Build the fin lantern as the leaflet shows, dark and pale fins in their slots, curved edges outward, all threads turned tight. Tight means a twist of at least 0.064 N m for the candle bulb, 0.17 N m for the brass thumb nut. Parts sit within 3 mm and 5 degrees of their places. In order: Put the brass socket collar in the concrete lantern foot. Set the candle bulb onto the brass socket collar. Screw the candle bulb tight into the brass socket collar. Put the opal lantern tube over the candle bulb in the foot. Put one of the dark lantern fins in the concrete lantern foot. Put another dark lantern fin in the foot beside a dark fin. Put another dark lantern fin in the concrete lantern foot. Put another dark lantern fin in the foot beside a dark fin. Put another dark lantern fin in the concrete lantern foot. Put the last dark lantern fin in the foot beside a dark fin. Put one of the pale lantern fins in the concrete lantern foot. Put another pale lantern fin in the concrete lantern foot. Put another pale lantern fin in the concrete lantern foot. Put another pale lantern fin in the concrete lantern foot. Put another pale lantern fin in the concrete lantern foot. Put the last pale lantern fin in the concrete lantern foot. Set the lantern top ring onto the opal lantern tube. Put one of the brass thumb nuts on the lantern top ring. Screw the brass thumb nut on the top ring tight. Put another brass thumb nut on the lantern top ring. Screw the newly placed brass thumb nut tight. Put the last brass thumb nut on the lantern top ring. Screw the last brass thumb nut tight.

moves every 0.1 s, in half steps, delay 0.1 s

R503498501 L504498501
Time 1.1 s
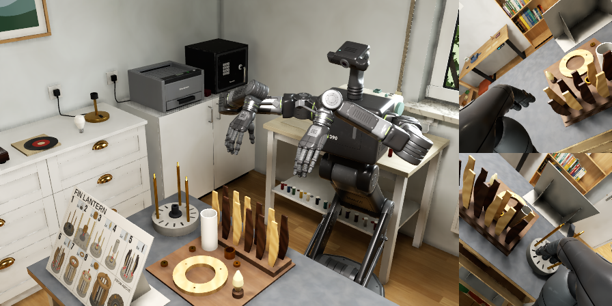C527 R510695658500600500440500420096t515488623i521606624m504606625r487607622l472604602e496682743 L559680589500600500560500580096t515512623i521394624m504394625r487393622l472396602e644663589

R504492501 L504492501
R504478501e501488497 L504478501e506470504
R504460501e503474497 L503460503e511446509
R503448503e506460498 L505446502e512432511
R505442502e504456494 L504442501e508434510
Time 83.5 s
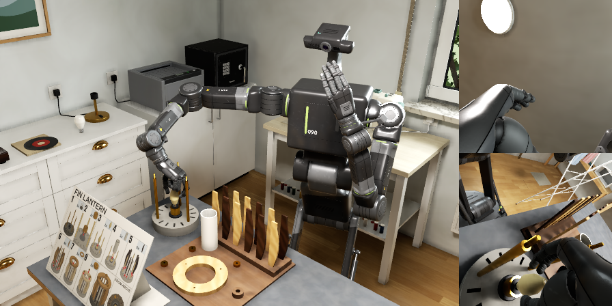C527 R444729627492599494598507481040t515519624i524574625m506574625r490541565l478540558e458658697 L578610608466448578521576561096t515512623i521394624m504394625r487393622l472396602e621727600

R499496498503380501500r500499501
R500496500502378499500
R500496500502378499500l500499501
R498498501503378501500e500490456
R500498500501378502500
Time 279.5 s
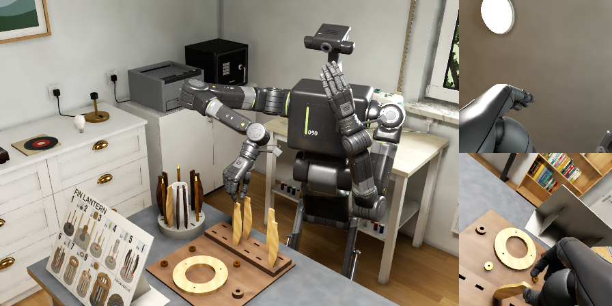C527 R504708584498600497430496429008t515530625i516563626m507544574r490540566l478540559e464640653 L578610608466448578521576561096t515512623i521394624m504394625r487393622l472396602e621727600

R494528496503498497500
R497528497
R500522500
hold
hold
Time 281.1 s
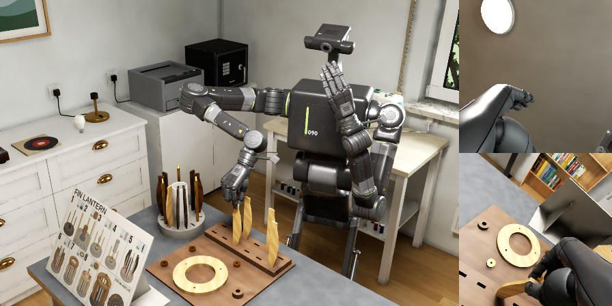C527 R502714583499600498431498428000t515538625i517555626m507544573r490540565l479540558e463644652 L578610608466448578521576561096t515512623i521394624m504394625r487393622l472396602e621727600

R503488501t501512496i501488496m500500497r500500497
R504472501m500500497r500500497l500500498
R504460501i502488496m500500497l500500498
R504458501m500500497r500500497l500500498
R503468501
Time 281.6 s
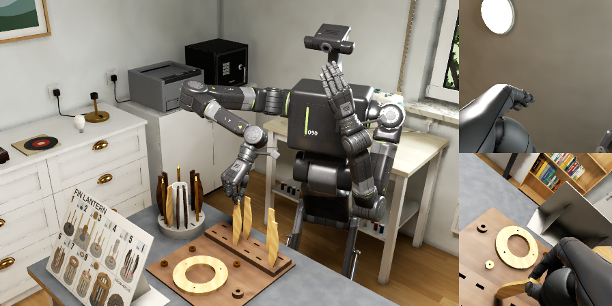C527 R503709583499600498431498428000t515538624i516554626m507544568r491540561l479540555e463642653 L578610608466448578521576561096t515512623i521394624m504394625r487393622l472396602e621727600

Rm500500497r500501497l500501498
hold
hold
R482486521m500501497r499501498l500501498e492494532
R457474540e480494572
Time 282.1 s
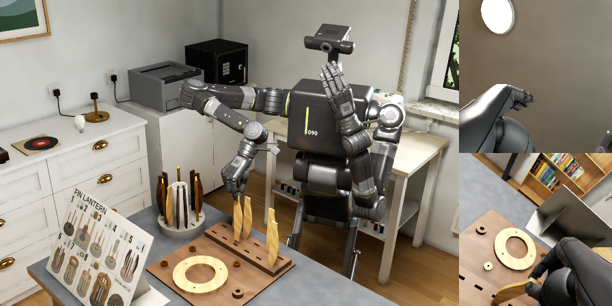C527 R502706583499600498431498428000t515538624i516554626m507544565r491541558l479541553e463640654 L578610608466447578521576561096t515512623i521394624m504394625r487393622l472396602e621727600

R427470553500504500500
R411476554501508502500t502512497r500502499
R401480549499510503500
R400484543499510503500
R409490542498508501500
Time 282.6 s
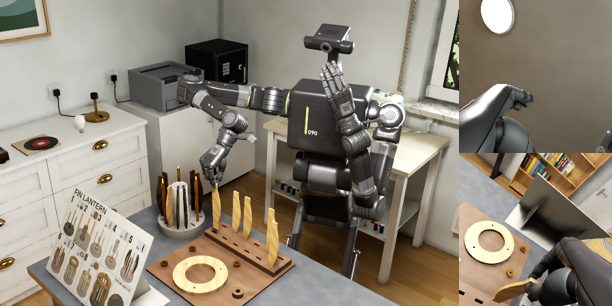C527 R481700596499600498427497432000t515538625i516554626m507545563r490543556l478541551e458643678 L578610608466448578521576561096t515512623i521394624m504394625r487393622l472396602e621727600

R423496546
R438500549499502503500
R451506549
R469518534
R485528518
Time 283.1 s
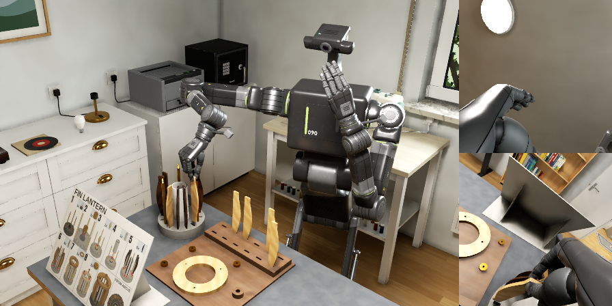C527 R463701607498600497425496434000t515538625i516554626m507545563r490543556l478541551e459653699 L578610608466448578521576561096t515512623i521394624m504394625r487393622l472396602e621727600

R498522505
Rt503512496
hold
hold
hold
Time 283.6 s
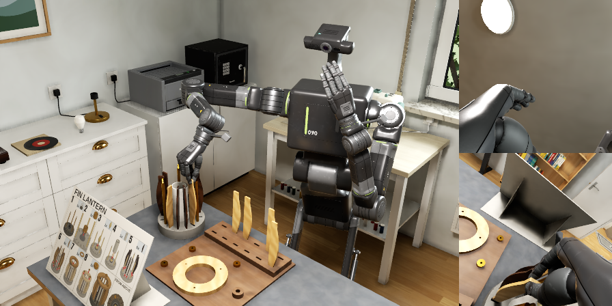C527 R462705609498600497425496434000t515539625i516554626m507545563r490543556l478541551e459655703 L578610608466448578521576561096t515512623i521394624m504394625r487393622l472396602e621727600

R501502502
R501504502
hold
R503500501
hold
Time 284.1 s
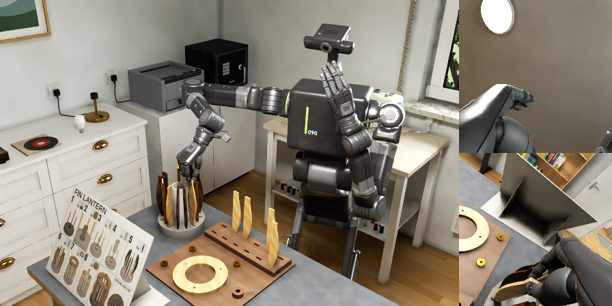C527 R462706609498600497425496434000t515539625i516554626m507545563r490543556l478541551e459655703 L578610608466448578521576561096t515512623i521394624m504394625r487393622l472396602e621727600

hold
hold
R504500499
R506502498
R506506498
R504506499
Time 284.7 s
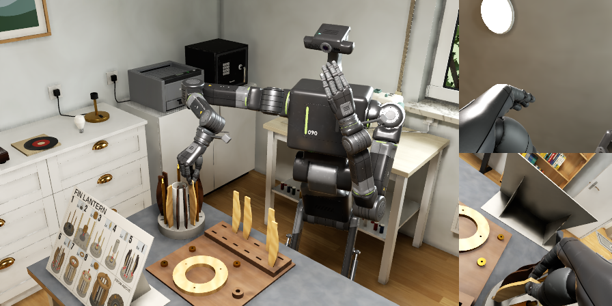C527 R463706609498600497425496434000t515539625i516554626m507545563r490543556l478541551e459655703 L578610608466448578521576561096t515512623i521394624m504394625r487393622l472396602e621727600

R502504499
hold
hold
hold
R499504498
R497510497
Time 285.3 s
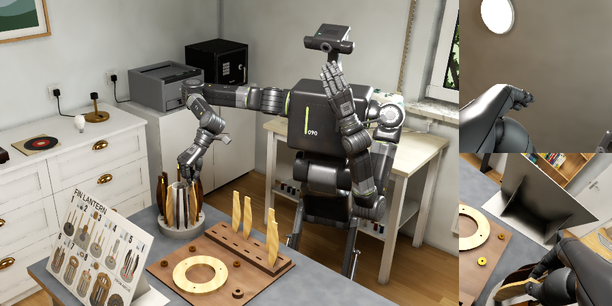C527 R463707609498600497425496434000t515539625i516554626m507545563r490543556l478541551e459655703 L578610608466448578521576561096t515512623i521394624m504394625r487393622l472396602e621727600

R499514496
R499512498
R502506499
hold
hold
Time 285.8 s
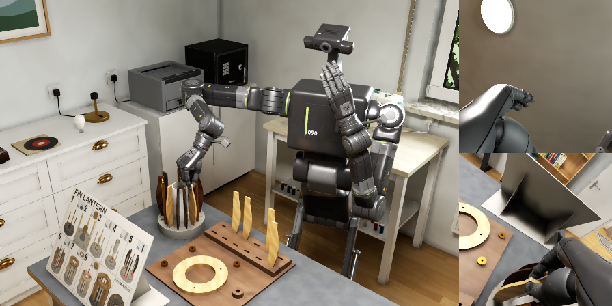C527 R462710609498600497425496434000t515539625i516554626m507545563r490543556l478541551e459655702 L578610608466448578521576561096t515512623i521394624m504394625r487393622l472396602e621727600

hold
hold
R502500499
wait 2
Rt502506498i501494498
R501500497t500499500i500499500
Ri500501500
Rt500499500i500502500
Rt500498500
Rt500497500i499503500
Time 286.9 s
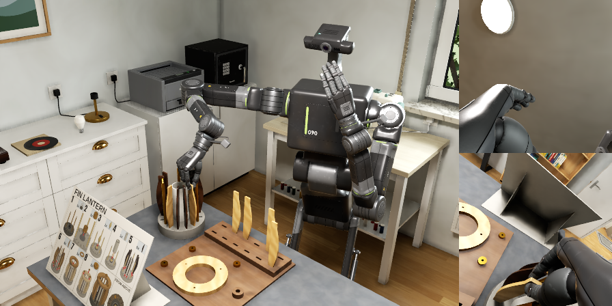C527 R462711608498600497425496434000t515537625i516556626m507545562r490543556l478541551e459655702 L578610608466448578521576561096t515512623i521394624m504394625r487393622l472396602e621727600

Rt500495499i499506499m500499504r500498504l500500502
Rt500497499i499505499l500499503
Ri500503500m500499508r500498507l501498506
Rm500500505r500500504
Rm499501504r500500504l500500503
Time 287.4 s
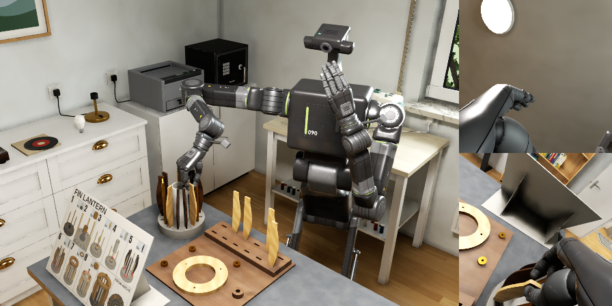C527 R462711608498600497425496434005t515533624i515561625m507544567r490541560l478540554e459655702 L578610608466448578521576561096t515512623i521394624m504394625r487393622l472396602e621727600

Rm500500502r500500502l500500502
Rm500500502r500500502l500500502
R503498501m500500502r500500502
Rm500500502
Rr500499501l500500501
R502498499r500499501
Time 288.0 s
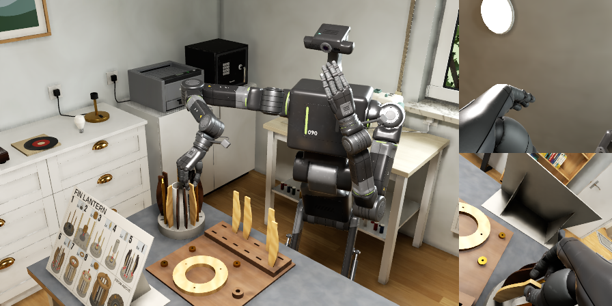C527 R462711608498600497425496434005t515533624i516561626m506544573r490541565l478540559e459656702 L578610608466448578521576561096t515512623i521394624m504394625r487393622l472396602e621727600

Rm500499501
hold
Rt500500501
R502476499
R502444499
R515426488
R535426473i500499499e494464464
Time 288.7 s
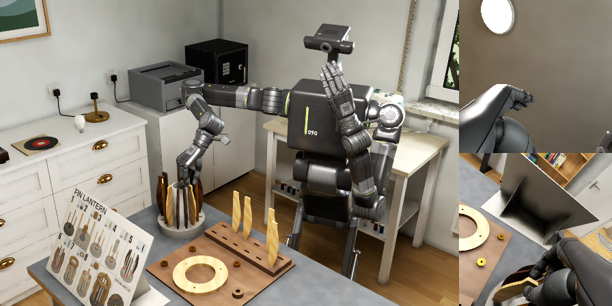C527 R462706608498600497425496434004t515533625i516561626m507543574r490540566l478539559e459655703 L578610608466448578521576561096t515512623i521394624m504394625r487393622l472396602e621727600

R560450454t500499499i500500499
R580478438500498500500t500500499i500499500
R592502430t500499499i500502500
R594504429500496500500t500499500e506452384
R594502429e517454378
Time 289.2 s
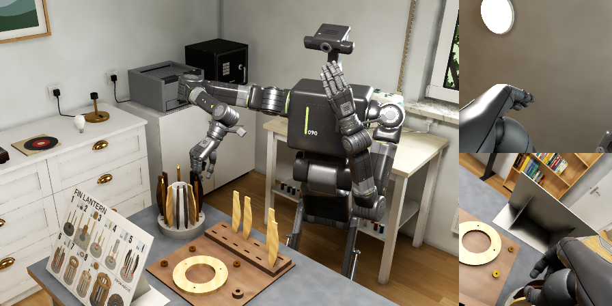C527 R477696597498600497426496433004t515532624i516561625m507543574r490540566l478539560e458644684 L578610608466447578521576561096t515512623i521394624m504394625r487393622l472396602e621727600

R593498432500498500500t500499500i499502500e525462381
R593498432500498500500e534470383
R595498431500496500500t500499500e543472386
R595500431e551478389
R595502431498496501500t500499500e555486396
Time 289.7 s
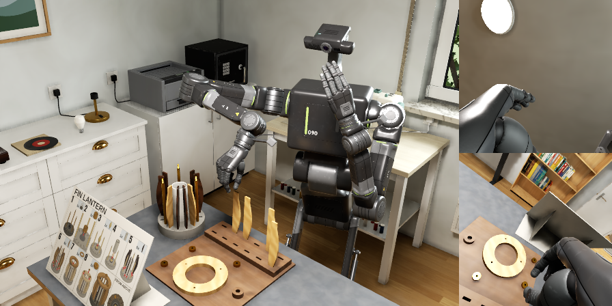C527 R503697577497600497428496431007t515531624i515563625m507543574r490540566l478539560e468634648 L578610608466447578521576561096t515512623i521394624m504394625r487393622l472396602e621727600

R593506432e561494401
R594514434498498501500e568502403
R590522435498498501500e571510410
R585528439500496500500e570516421
R562534458
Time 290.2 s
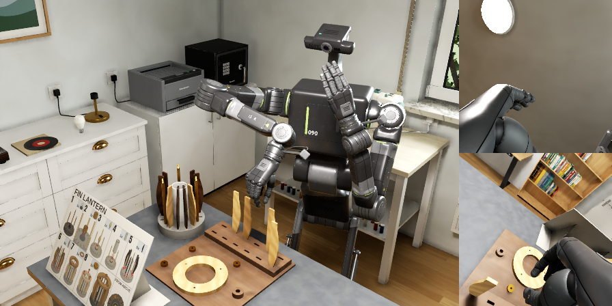C527 R524700562497600496429495430008t515530624i515563625m507543574r490540566l478539560e482634627 L578610608466447578521576561096t515512623i521394624m504394625r487393622l472396602e621727600

R535540478
R513532494
hold
hold
hold
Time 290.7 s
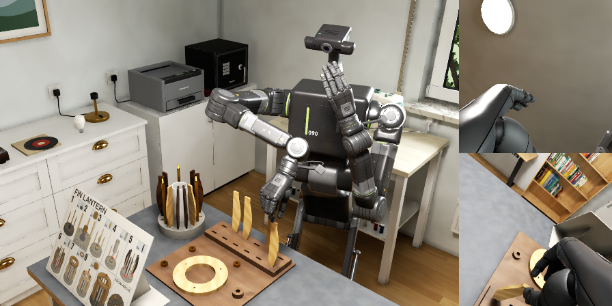C527 R533708555497600497430496429008t515530624i515563625m507543574r490540566l478540559e490638619 L578610607466447578521576561096t515512623i521394624m504394625r487393622l472396602e621727600

hold
hold
hold
R499496503
hold
hold
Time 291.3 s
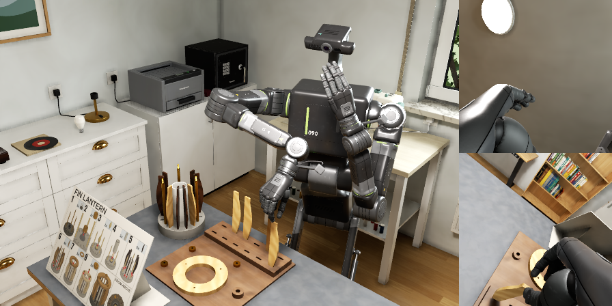C527 R532708555497600497430496429008t515530624i515563625m507543574r490540566l478540560e489638619 L578610607466447578521576561096t515512623i521394624m504394625r487393622l472396602e621727600

hold
R498512501501498497500
R496526499505498496500
R496532499
R498528501
R501516502
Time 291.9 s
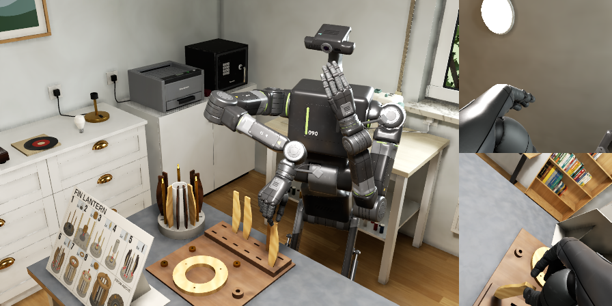C527 R532713555499600499430499428008t515530624i515563625m507543574r490540566l478539560e489642619 L578610607466447578521576561096t515512623i521394624m504394625r487393622l472396602e621727600

hold
hold
Rt500502500i500498500
Rt500504500i500496500
hold
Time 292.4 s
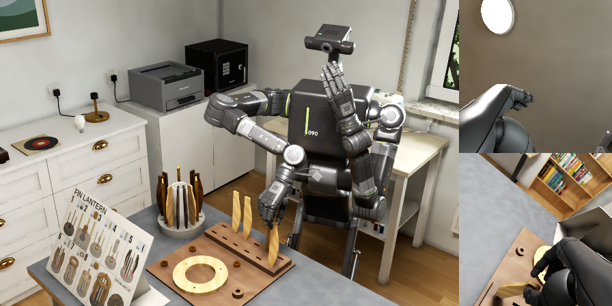C527 R532714555499600499430498428005t515532624i515561625m507543574r490540566l478539560e489642618 L578610608466447578521576561096t515512623i521394624m504394625r487393622l472396602e621727600

Rt500504500i500496500
Rt500504500i500496500
Ri501496500
Rt500504500i501495500
Rt500504500i501495500
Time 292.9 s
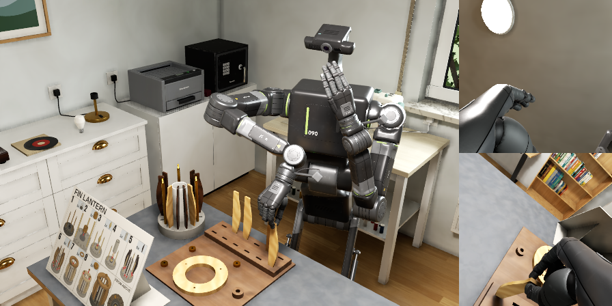C527 R532714555499600499430498428000t515536624i516556626m507543574r490540566l478540560e489642618 L578610608466447578521576561096t515512623i521394624m504394625r487393622l472396602e621727600

Rt500501500i500499500
Rt501505498i501495498m500500499r500500499l501500499
Rt501509497i501491496m500500497r500500497l501500497
Rt501509496
R501494502t501510497i502490497m500500497r500500497
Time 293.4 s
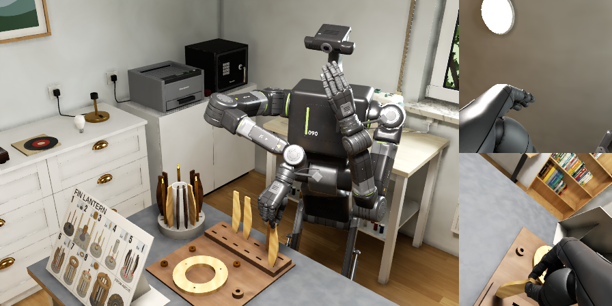C527 R532714555499600499430498428000t515538624i516554625m507543572r490540564l479540558e489642618 L578610607466447578521576561096t515512623i521394624m504394625r487393622l472396602e621727600

R501480502m500500497r500500497l500500498
R501464502m500500497l500500498e500476506
R501458504i501490496m500500497r500500497l501501498
R501462502m500500497r500500497l501501498
R503478501
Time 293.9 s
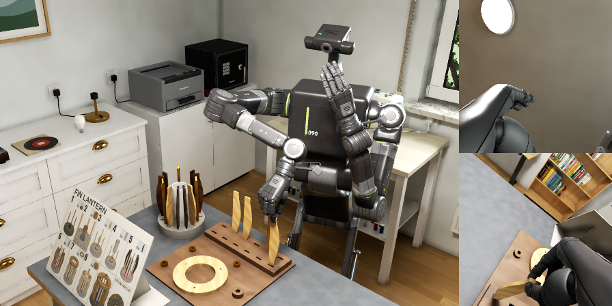C527 R532708555499600499430498428000t515538624i517554626m507543568r490540560l479540555e488639619 L578610608466447578521576561096t515512623i521394624m504394625r487393622l472396602e621727600

Rm500500497r500501497l500500498
R501496502
Rm500500497l499500498
hold
Rm500501498r499501499l500501499
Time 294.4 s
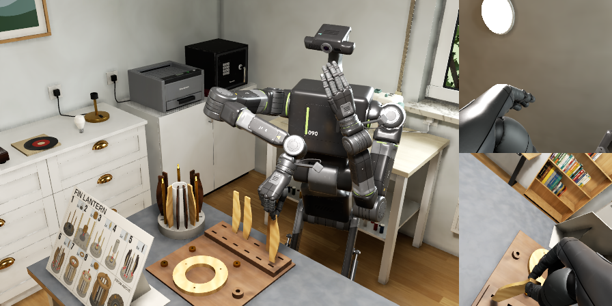C527 R531706555499600499430498428000t515538624i517554625m507543564r491541557l478541552e488638620 L578610607466447578521576561096t515512623i521394624m504394625r487393622l472396602e621727600

R500496506
R484488522
R464478542500498500500m500501500r500502499
R442476560500490500500e437484568
R429478571500484500500e424486592
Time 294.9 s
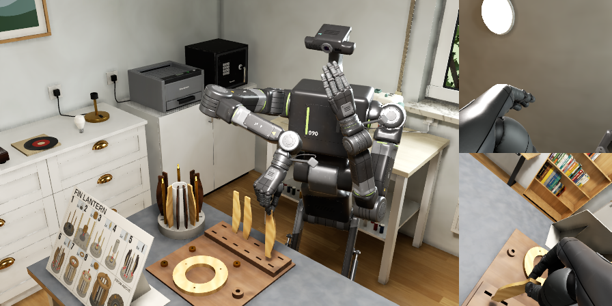C527 R525703562499600499432498426000t515538624i517554625m507545563r490543556l478541551e481636628 L579610607466447578521576561096t515512623i521394624m504394625r487393622l472396602e621727600

R422484575498478501500e421498608
R420490574498474501500e423508622
R422494574500472500500e429516632
R422494574500472500500e441526641
R424492573500472500500e452536648
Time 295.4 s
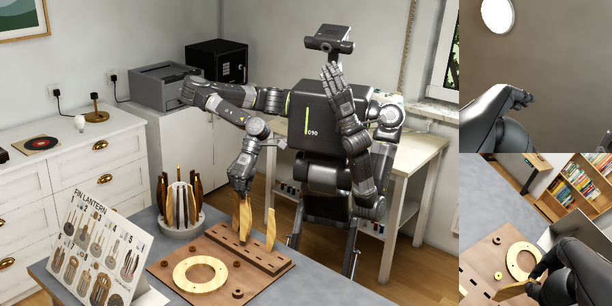C527 R506701579499600497448497414000t515538624i517554625m507545563r490543556l478541551e465637652 L578610608466448578521576561096t515512623i521394624m504394625r487393622l472396602e621727600

R424492573500472500500e466540653
R422492574498472501500e483544654
R424494575498472501500
R431494581498470501500
R443494587501470502500
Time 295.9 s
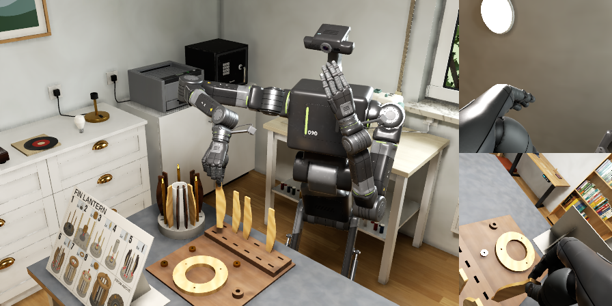C527 R484700600500600496474496404000t515538624i517554625m507545563r490543556l478541551e458651698 L578610608466448578521576561096t515512623i521394624m504394625r487393622l472396602e621727600

R467494596501470502500
R488496599500470500500
R485502586500474500500t503510497i501491497
R469504564500480500500
R450508534
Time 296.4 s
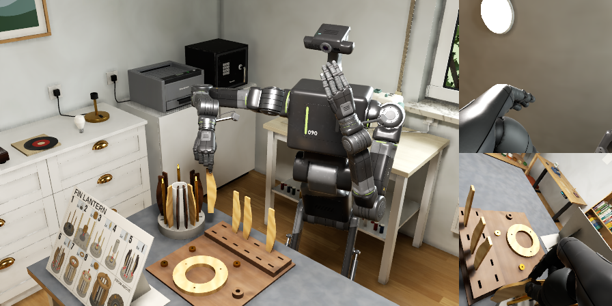C527 R478699621501600494495495400000t515538624i517554626m507545563r490543556l478541551e467665721 L578610608466448578521577561096t515512623i521394624m504394625r487393622l472396602e621727600

R444512509
R456520496e501506504
R479526495e501508504
R495520498501500502500
hold
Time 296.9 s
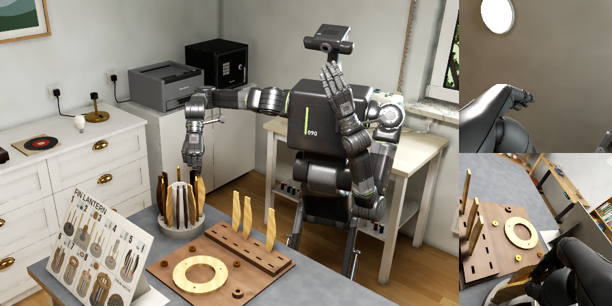C527 R468704623501600495498495400000t516538624i516555626m507545563r490543556l478541551e470669726 L578610608466448578521576561096t515512623i521394624m504394625r487393622l472396602e621727600

hold
hold
hold
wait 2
R503498497
Rt501509497i502490496
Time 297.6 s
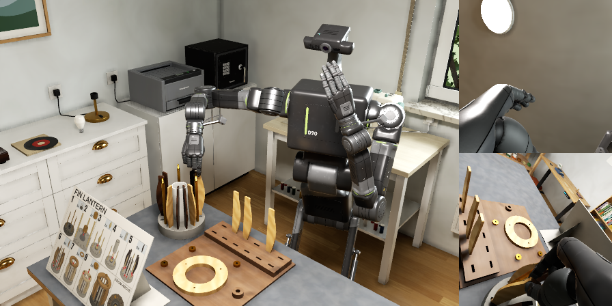C527 R468705623501600495498495400000t516538624i516555626m507545563r490543556l478541551e470669726 L578610608466448578521576561096t515512623i521394624m504394625r487393622l472396602e621727600

R503498497
hold
hold
R500502494
R499506490
